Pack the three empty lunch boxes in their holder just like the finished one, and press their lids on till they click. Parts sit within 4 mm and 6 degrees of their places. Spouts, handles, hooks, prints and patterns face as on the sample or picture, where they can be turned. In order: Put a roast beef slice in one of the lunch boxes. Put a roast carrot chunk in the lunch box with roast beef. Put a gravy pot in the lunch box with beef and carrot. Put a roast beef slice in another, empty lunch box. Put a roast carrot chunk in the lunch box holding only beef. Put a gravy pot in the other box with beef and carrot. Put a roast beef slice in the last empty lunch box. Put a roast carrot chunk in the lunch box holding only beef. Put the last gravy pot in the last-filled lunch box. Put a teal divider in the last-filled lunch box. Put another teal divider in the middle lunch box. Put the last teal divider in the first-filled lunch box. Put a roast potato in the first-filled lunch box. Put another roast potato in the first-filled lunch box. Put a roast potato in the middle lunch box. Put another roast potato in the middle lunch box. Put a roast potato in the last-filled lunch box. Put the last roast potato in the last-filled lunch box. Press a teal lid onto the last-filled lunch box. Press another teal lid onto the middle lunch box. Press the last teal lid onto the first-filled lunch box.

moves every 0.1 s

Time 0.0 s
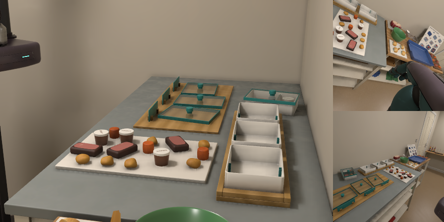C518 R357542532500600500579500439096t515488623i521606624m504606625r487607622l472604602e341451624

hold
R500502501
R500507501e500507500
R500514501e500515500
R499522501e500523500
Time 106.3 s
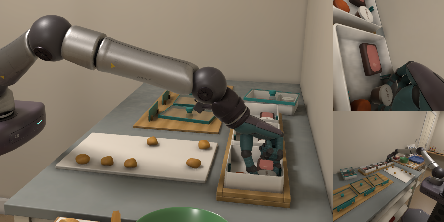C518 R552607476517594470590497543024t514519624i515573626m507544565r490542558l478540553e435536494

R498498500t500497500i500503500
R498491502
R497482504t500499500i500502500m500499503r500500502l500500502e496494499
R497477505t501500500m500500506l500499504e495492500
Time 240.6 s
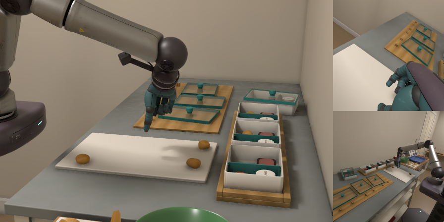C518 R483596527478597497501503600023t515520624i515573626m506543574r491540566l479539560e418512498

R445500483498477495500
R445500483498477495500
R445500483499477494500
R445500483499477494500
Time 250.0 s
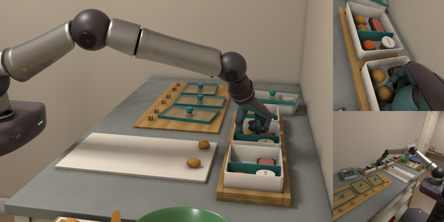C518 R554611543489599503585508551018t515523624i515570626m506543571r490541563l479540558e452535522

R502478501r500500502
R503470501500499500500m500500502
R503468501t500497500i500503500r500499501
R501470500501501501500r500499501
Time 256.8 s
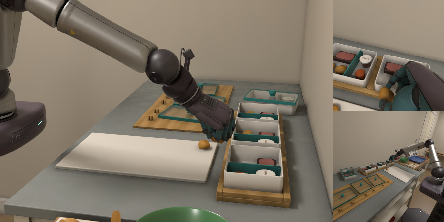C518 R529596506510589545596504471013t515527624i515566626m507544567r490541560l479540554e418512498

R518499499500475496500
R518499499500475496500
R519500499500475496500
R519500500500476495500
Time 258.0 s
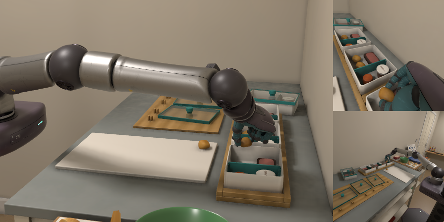C518 R545600505487589545590491544013t515527624i515566626m507544567r490541560l479540554e445553496

R500529500
R499525500
R499519500
hold
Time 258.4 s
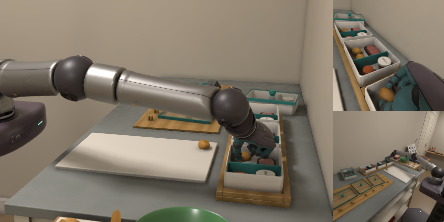C518 R546609505486588545589491545013t515527624i515566626m507544567r490541560l479540554e447559496

hold
R498500501
hold
hold
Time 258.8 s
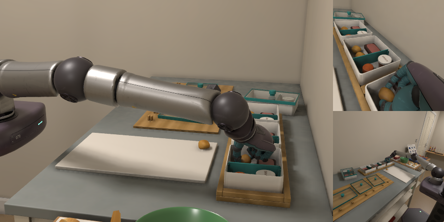C518 R546610505486588545589491544013t515527624i515566626m507544567r490541560l479540554e446559496

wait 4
R499499501
hold
hold
R497503501
R497507501500499500500t500504499i500496499
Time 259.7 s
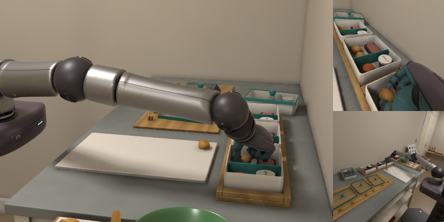C518 R545610505486588545589491545013t515527624i515566626m507544567r490541560l479540554e446559496

R497506501t500501500i500499500
R498504501t500499500i500501500
Rt500497500i500503500
Rt500497500i500503500
R498500501
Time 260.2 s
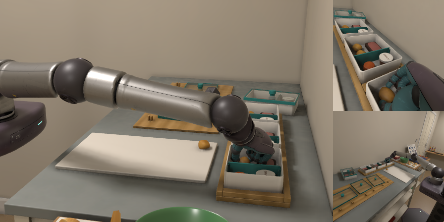C518 R545612505486588545589491545016t515526624i515569626m507544567r490541560l479540554e446560495

hold
Rt500497500
hold
hold
Rt499497501
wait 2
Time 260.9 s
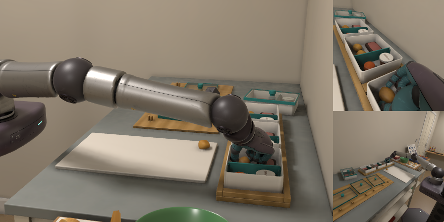C518 R545612505486588545589491545018t515524624i515570626m507544567r490541560l479540554e446560495

R500489499
R501478498
R502468498t499500500m500500501r500500501l500500501
R502466498t500498500i500503500m500499504r500500502l500500502
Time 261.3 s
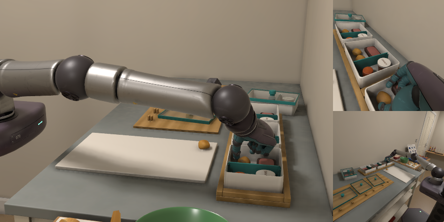C518 R546605504486588545589491545020t514522625i515570626m507544568r490541561l479540555e447558497

R501469499500501500500m500499505r500499504
R499473501500503500500m500500505r500499504l500500502
R496478503499508500500r500500502l500500502
R494484506498514500500r500500502e467455474
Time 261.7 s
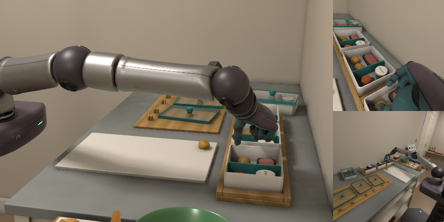C518 R546596504488589545591492540023t515521625i515573626m507544573r490540565l478540558e446553497

R491490508497519500500
R490495510496522500500l500499501
R489498511496524500500
R489500512496525500500
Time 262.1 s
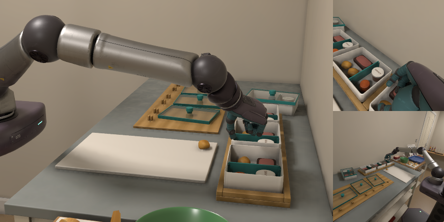C518 R544595508499590543598493517023t515521625i515573626m507544574r490540566l478539559e433536490

R490500512497525501500l501500501
R490500512497525501500
R490500511496525501500
R490500511496525501500
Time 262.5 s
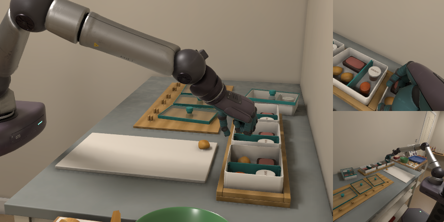C518 R541595511509592538599495488023t515521625i515573626m507544574r490540566l479539559e426521496

R490499512496524502500
R491499511497524502500
R491499511497525503500
R491499511497525503500
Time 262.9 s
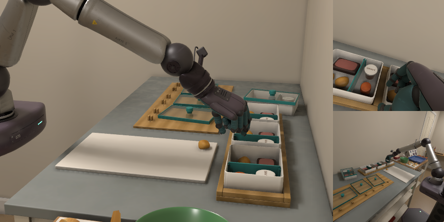C518 R539596515516594531592497460023t515521625i515573626m507544574r490540566l479539559e426508512

R491498512497525503500
R491498511497525503500
R492497511498525503500
R492498511498525503500
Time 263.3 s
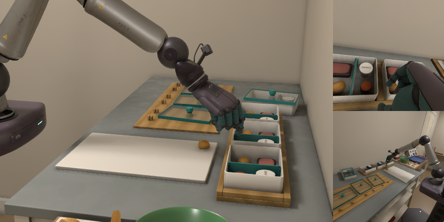C518 R537596518520595524579499439023t515521625i515573626m507544574r490540566l479539559e429502537

R492498511498525503500
R492499511498525503500
R492499511498525504500
R492498511499525504500
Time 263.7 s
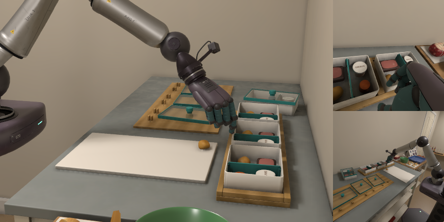C518 R534596522523596516555500417023t515521625i515573626m507544574r490540566l479539559e431503558

R492499511499525504500
R492499511499525504500
R492499511500525504500
R492499511500525504500
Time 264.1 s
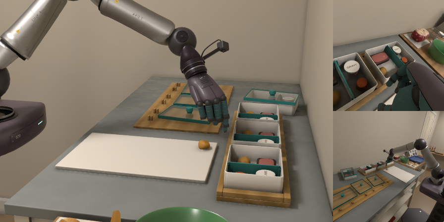C518 R532595525522597510533502405023t515521625i515573626m507544574r490540566l479539559e432509572

R492500511501525504500
R492500511501525504500
R492500511501525503500
R492500510501525503500
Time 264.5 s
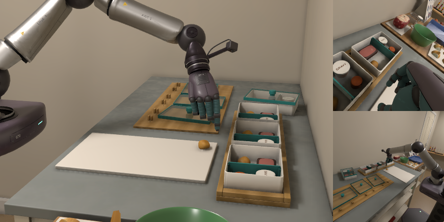C518 R529596529520598504500504400023t515521625i515573626m507544574r490540566l479539559e435515578

R492500510502525503500
R492500510502525504500
R492500510503524504500
R492500510503524503500
